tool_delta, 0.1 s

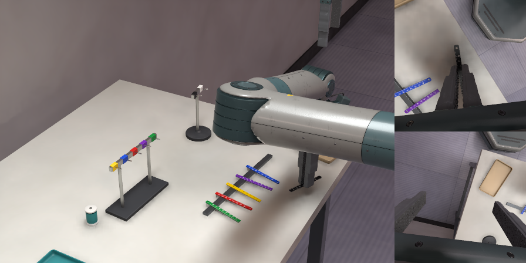R 340 691 1622, 0 100 0, -39 0 -92, 128. L 250 925 1281, 0 100 0, 57 0 -82, 8. Camera 969, -1 52 85, 100 1 0

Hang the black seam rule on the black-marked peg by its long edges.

R500500500500500500500 L500499499501500504492
